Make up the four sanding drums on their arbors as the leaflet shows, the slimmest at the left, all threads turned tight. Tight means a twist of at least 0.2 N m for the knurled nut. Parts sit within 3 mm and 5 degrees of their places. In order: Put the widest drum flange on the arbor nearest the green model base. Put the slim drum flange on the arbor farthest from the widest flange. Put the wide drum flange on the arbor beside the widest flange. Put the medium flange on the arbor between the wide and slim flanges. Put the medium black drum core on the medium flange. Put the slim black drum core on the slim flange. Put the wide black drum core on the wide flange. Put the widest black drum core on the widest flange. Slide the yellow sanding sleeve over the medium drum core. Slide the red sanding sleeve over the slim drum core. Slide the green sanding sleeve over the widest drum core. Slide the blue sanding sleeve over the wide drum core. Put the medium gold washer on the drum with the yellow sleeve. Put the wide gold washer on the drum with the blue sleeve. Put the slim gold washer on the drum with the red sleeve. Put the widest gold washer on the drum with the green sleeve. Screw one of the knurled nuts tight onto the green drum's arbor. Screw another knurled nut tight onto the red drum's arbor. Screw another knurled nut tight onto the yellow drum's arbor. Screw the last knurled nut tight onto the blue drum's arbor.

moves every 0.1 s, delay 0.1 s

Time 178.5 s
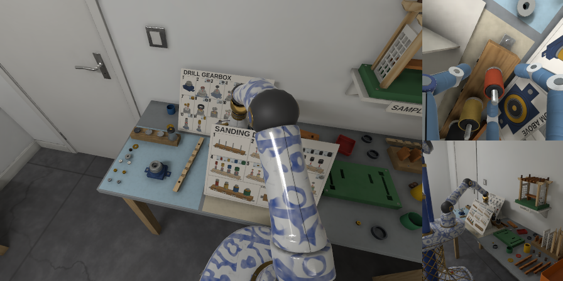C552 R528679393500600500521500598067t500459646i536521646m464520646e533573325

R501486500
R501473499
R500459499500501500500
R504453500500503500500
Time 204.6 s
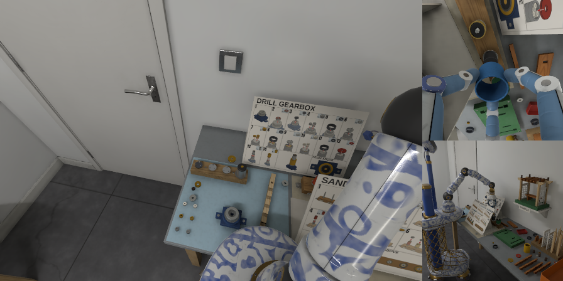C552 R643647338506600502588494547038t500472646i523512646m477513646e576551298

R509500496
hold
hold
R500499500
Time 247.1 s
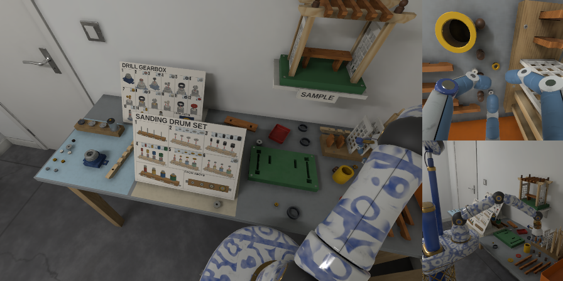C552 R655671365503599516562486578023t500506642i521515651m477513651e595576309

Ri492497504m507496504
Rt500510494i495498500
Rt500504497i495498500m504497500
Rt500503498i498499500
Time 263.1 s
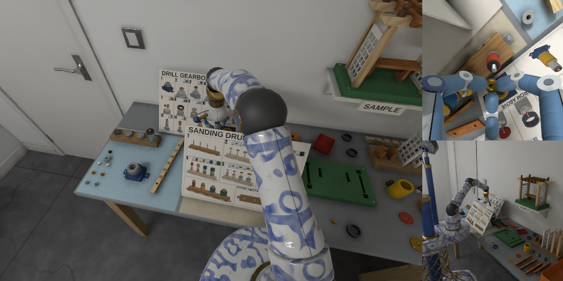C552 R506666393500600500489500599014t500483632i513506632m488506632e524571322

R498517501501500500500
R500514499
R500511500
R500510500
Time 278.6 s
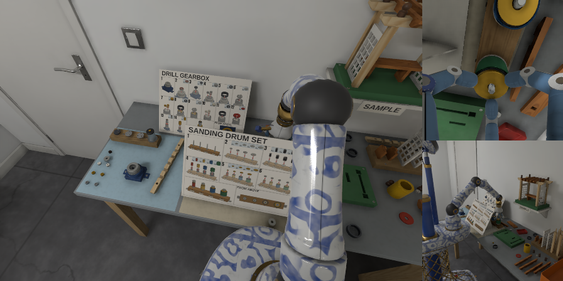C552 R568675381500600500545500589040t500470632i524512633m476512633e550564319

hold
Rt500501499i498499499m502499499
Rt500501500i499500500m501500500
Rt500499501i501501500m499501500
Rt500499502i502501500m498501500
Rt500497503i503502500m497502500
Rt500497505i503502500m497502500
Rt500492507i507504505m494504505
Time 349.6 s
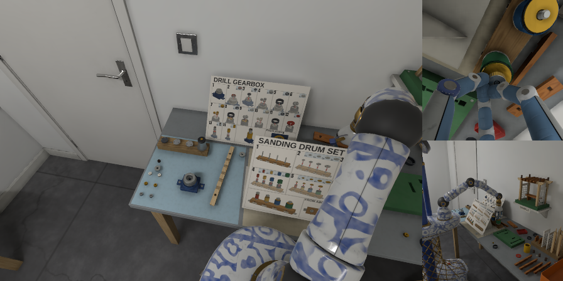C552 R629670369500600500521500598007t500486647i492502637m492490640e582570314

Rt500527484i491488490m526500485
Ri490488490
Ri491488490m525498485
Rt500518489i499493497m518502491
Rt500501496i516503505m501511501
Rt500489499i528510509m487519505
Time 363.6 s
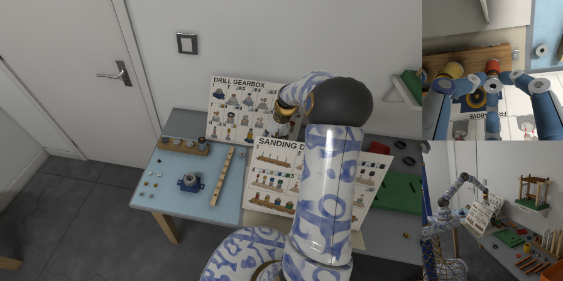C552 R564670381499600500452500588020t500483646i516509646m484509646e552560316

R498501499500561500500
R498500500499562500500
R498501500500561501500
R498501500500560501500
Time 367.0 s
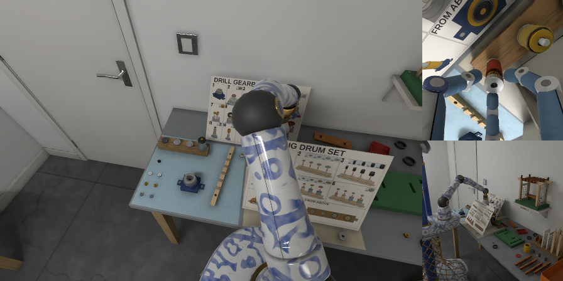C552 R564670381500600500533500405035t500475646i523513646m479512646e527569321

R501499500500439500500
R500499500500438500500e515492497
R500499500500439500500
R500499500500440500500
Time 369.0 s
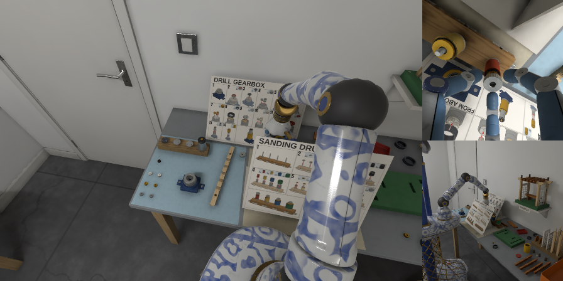C552 R564669381499600500400499493034t500475646i522513646m479512646e563560314

R500500500500464500500
hold
R500499499501498500500
hold
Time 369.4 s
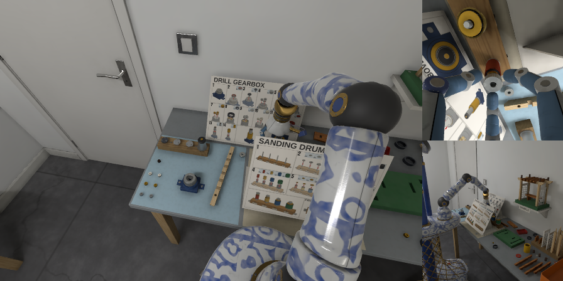C552 R564669381499600500412499452034t500475646i522513646m479512646e566561314

R500500500
Rt500502500i498499500m502499500
Rt500504500i497498500m504498500
Ri497498500
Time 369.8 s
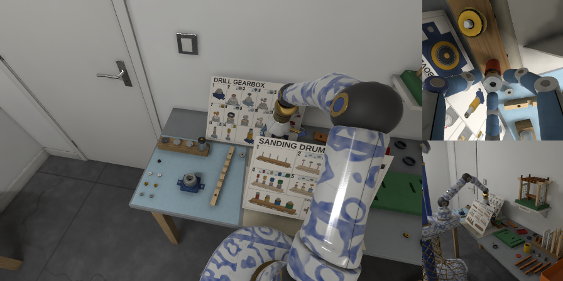C552 R564669381499600500412499452032t500476646i521512646m479512646e566561314

Rt500504500i497498500m504498500
Rt500504500i497498500m504498500
Ri496498500m504498500
Rt500500499i499499500m501499500
Rt500508496i489493494m511493494
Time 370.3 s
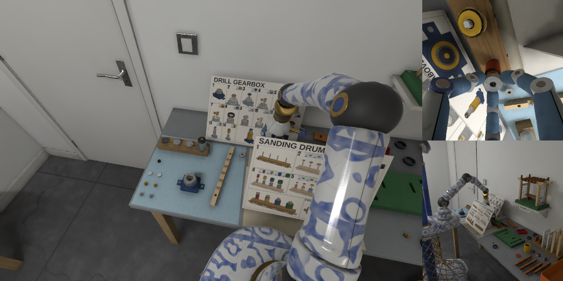C552 R564669381499600500412499452024t500480646i518510647m483510647e566561314

Rt500517492i479488487m522487486
Rt500523488i473484481m528484480
R500499500500504500500
R500499499500525500500
R500499499500547500500t500521489m526485482
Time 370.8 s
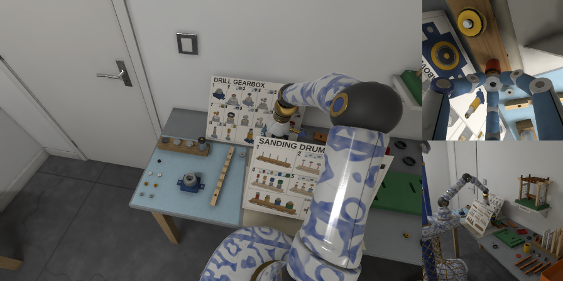C552 R564669381499600500409499458020t500482645i516510646m485509646e564561314

R500499499499558500500
R500499499499561501500
R500499499500560500500
R499499499500562500500
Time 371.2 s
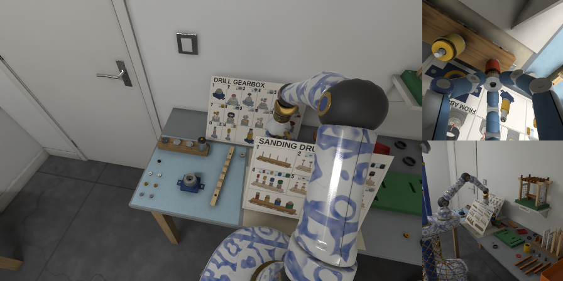C552 R564670381499600500408499538020t500482645i516510646m485509646e558560315

R499499499500561500500
R499499499500561501500e479500503
R499499500500561500500
R499499500500561500500
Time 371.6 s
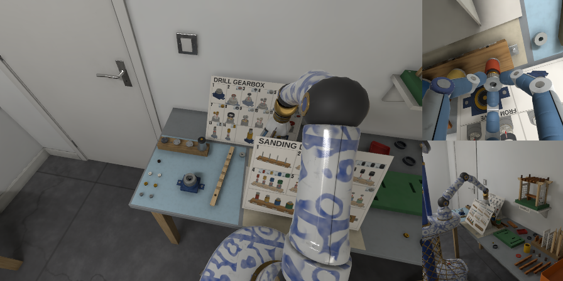C552 R564670381499600500472500596020t500482645i516510646m485509646e549560316

R499499500500561500500
R499499500500561501500
R499499500500562500500
R499499500500561500500
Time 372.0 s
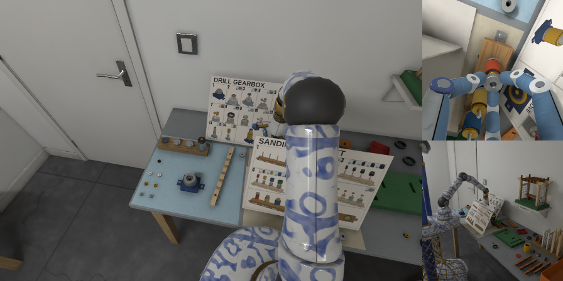C552 R564670381499600500557501582020t500482645i516510646m485509646e543562318

R499499500500560500500
R499499500501561500500t500520489m526484481
R499499500500561500500
R499499500500561500500
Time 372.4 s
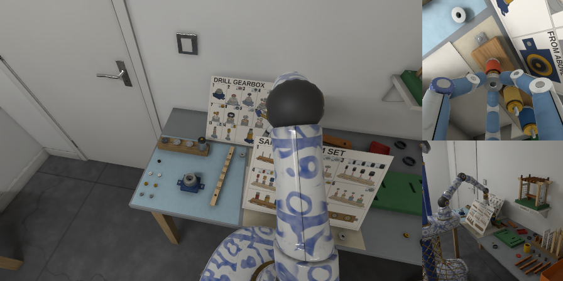C552 R564670381499600500600501507020t500482645i516510646m485509646e536564319

R499499500500560500500
R499499500500561500500
R499499500500561500500e480511504
R499499500500560499500
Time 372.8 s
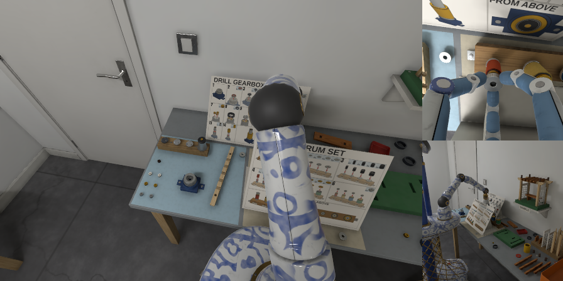C552 R564670381499600500568501427020t500482645i516510646m485509646e528567320

R499499500500561500500
R500499500500557500500m525483482
R500499499500537500500
hold
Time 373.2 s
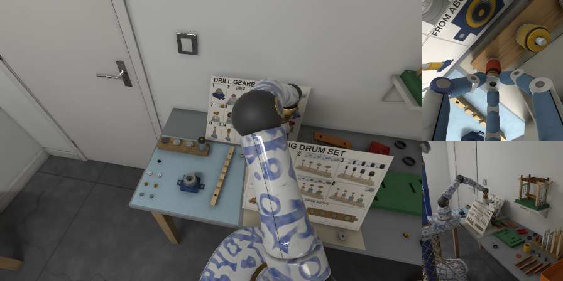C552 R564670381499600500492500400020t500482645i517509646m485509646e523571321

hold
Rt500519490i476487485m522486485
Rt500512495i484491492m514491492
Rt500504499i494497498m505497498
Rt500499500i501500500m499500500
hold
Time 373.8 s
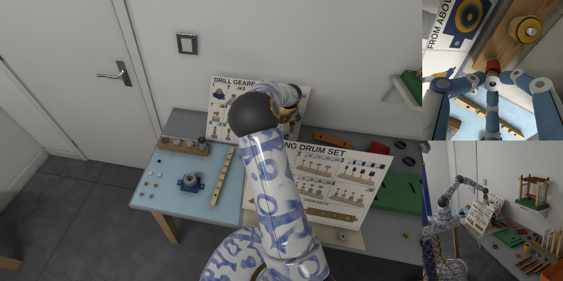C552 R564670381499600500488500401024t500479646i518510646m484509646e523571321

Rt500499499i501501499m499501499
R500500500t500499499i501501499m499501499
Rt500498500i502502500m498502500
Rt500498500
R500500500500496500500m497502500
R500500500500476500500t500498500i501501500m497502500
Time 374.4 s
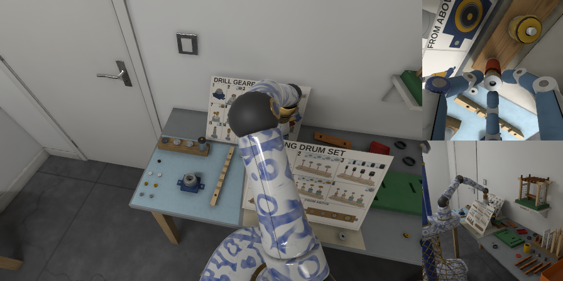C552 R564670381499600500490500401030t500477646i520512646m481511646e523571321

R500500500500453500500
R500499500500442500500i501501501m498501501
R501499500500439500500t500499501
R501499500500439500500
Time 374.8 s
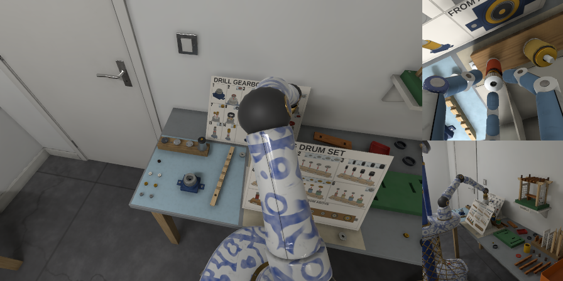C552 R564670381499600500562500421034t500475646i522513647m479513646e529567320

R500499500500440500500e514492497
R500499500500439500500
R500500500500438500500
R501500500500439500500
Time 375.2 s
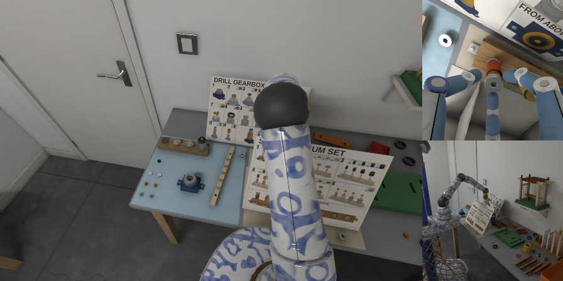C552 R564670381500600500600500499035t500475647i522513647m478513647e536564319

R501500500500440500500
R500499500500440500500
R500499500500439500500
R500499500500439500500
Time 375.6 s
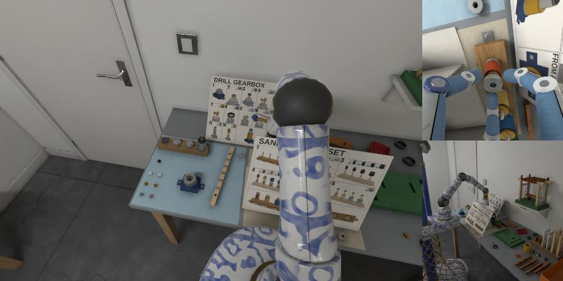C552 R564670381500600500565500576035t500475647i522513647m478513647e543561318

R500500500500438500500
R500500500500439500500
R501500500500440500500
R500500500500441500500e514499498
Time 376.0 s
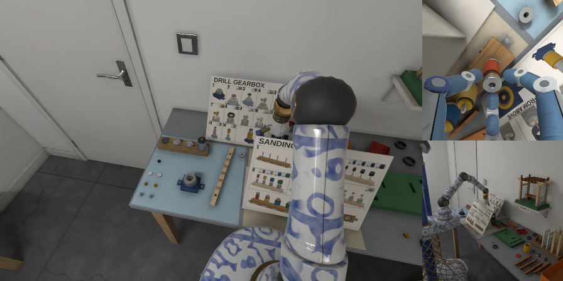C552 R564670381500600500480500598035t500475647i522513647m478513647e551560316

R500500500500440500500
R500499500500439500500
R501499500500439500500
R500500499500440499500
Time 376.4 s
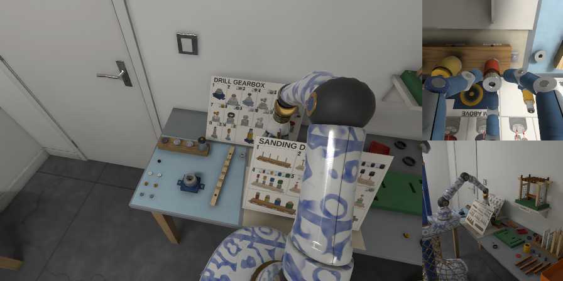C552 R564670381499600500412499547035t500475647i522513647m478513647e557560315

R500500499500439499500
R500500500500439500500
R501500500500443500500
R500500500500463500500
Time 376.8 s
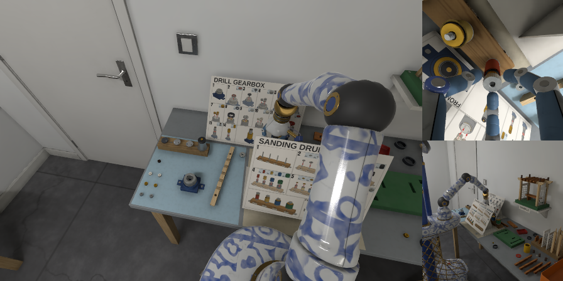C552 R564670381499600500407499462035t500475647i522513647m478513647e565561314

hold
R500500500500498500500
hold
hold
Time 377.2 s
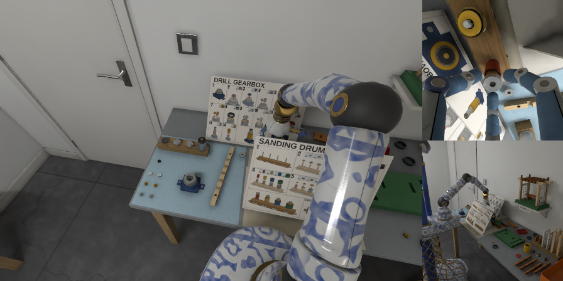C552 R564670381499600500413499452035t500475647i522513647m478513647e566561314

Rt500504500i497498500m502498500
Rt500506500i495497500m504497500
Rt500506500i495497500m504497500
Rt500506500i495497500m505498500
Rt500501500i495497500m505498500
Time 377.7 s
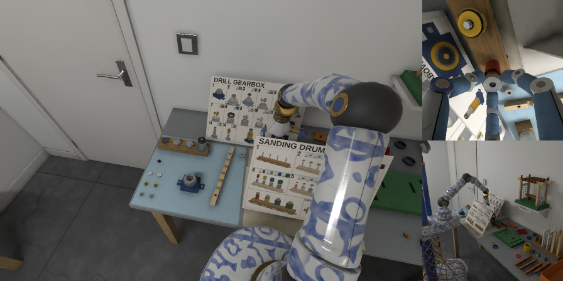C552 R564670381499600500412499452025t500480647i518511647m482510647e566561314

Rt500505498i494496497m506497498
Rt500514493i483490490m516491491
Rt500522488i474485481m526485482
R500500500500504500500t500524486i471483479m528484480
R499499500500525500500t500523487i472484480
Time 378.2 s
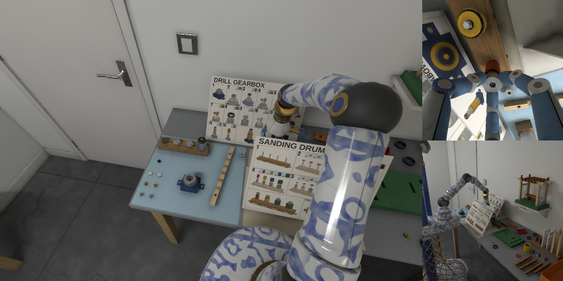C552 R564670381499600500412499452021t500482646i516509646m483509646e566561314

R499499500500547500500
R499499500500559500500
R499499500500560500500
R499499500500561500500
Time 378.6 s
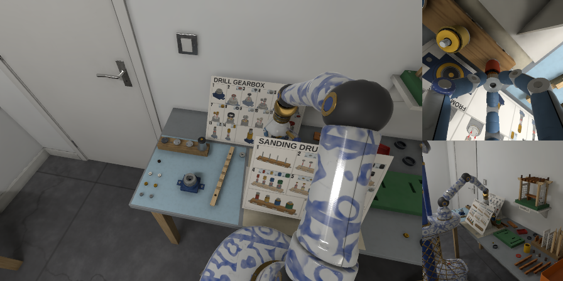C552 R564670381500600500402500518020t500482646i516508646m484509646e559560315

R499499500500561501500e480499503
R500499500500561501500
R499499500500560500500
R499499500500561500500
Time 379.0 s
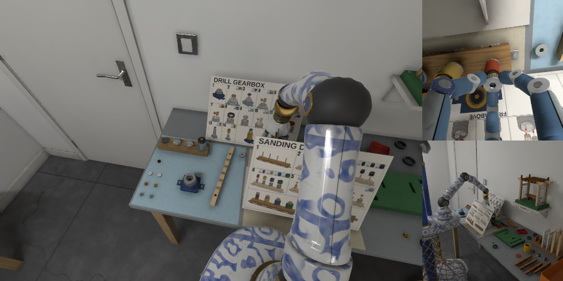C552 R564670381499600500452500588020t500482646i516508646m484509646e552560316

R499499500500561500500
R499499500500561500500
R499499500500561500500
R499499500500561500500
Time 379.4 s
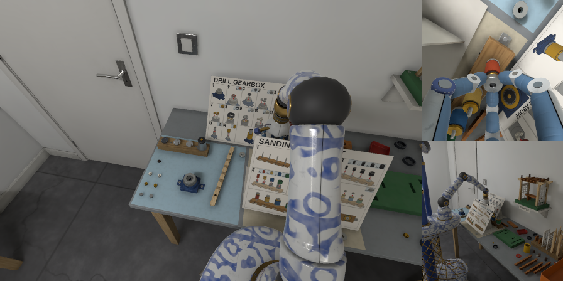C552 R564670381500600500537500593020t500483646i516509646m484509646e544561317

R500499500500561500500
R500499500500561500500i471485480m527484481
R500499500500561500500
R499499500500561500500e480507503
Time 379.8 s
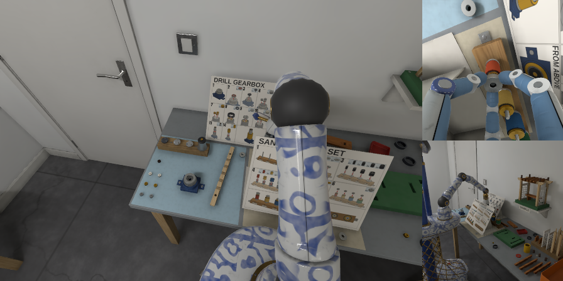C552 R564670381499600500596501529020t500483646i516509646m484509646e538563319

R499499499500561500500
R499499499500560500500
R500499499500561500500
R499499499500561500500
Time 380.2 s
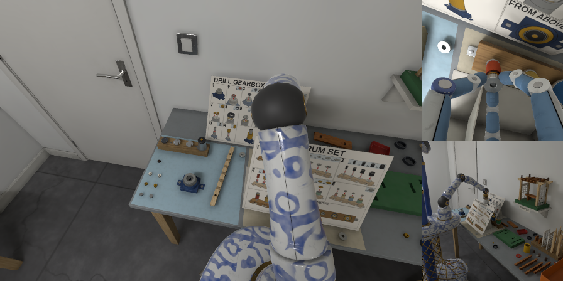C552 R564670381499600500583501444020t500483646i516509647m484509646e530567320

R499499499500560500500
R499499499500561500500
R499499499500558500500e482512503
R499499499500537500500
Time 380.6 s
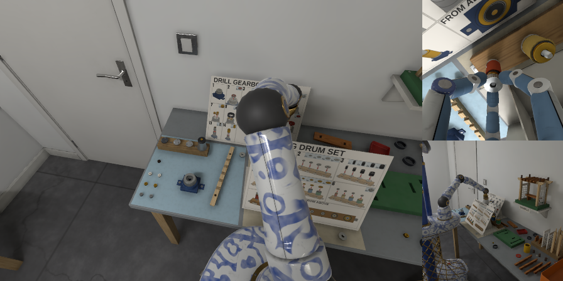C552 R564670381499600500509500400020t500483646i516509647m484509646e523571321

hold
R499499499499502500500t500522488i470486479
hold
hold
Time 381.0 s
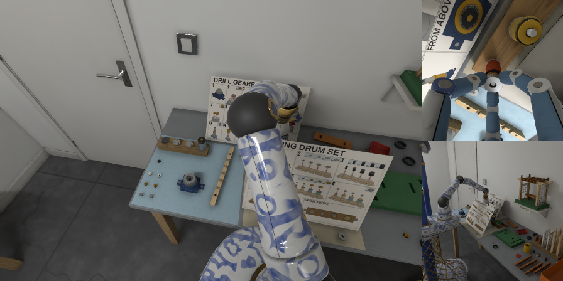C552 R564670381500600500487500401020t500483646i516509647m484509646e522572322

Rt500517492i476489486m520487487
Rt500506497i491496496m507495496
Rt500499500i501500500m500501500
Rt500499500i501500500m499501500
Rt500499500i501501500m498501500
Rt500499499i500501499
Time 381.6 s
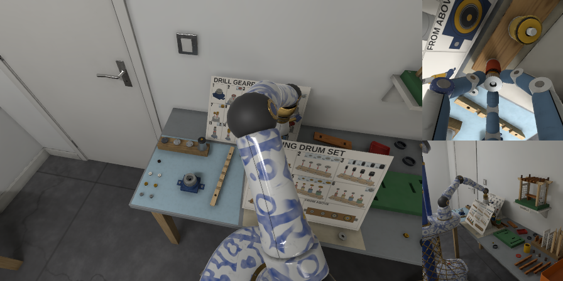C552 R564670381500600500487500401026t500480647i520510647m482510646e522572322

Rt500495499i503503499m496502500
R500500499t500495499i503503499
Rt500496500m497502500
Ri501501500
R500500500500496500500t500500501
